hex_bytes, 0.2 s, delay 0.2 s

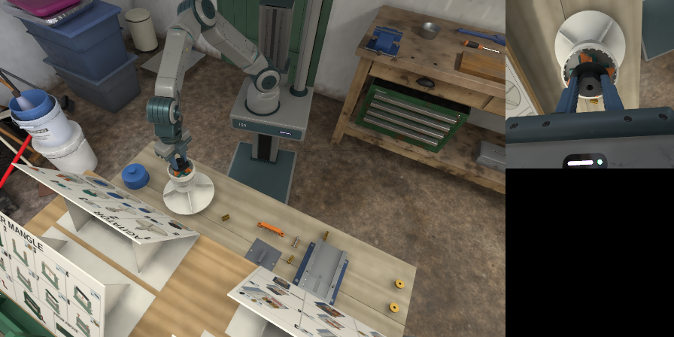R -234 742 565, 0 100 0, 57 0 82, 31. Camera 956, 1 81 59, 100 -2 0

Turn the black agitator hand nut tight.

8008007F47FB802883FE7
